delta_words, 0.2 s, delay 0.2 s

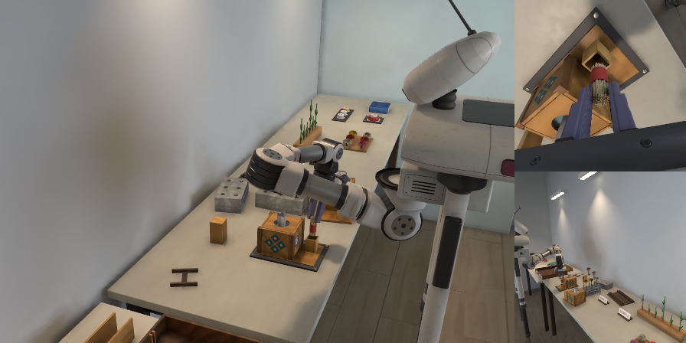R 195 813 1490, -17 98 -13, 62 1 -78, 21. Base. Camera 1742, 1 40 92, 100 -2 0

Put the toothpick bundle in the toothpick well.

R left 1 down 6 tipaway 0 close 3 B500500500
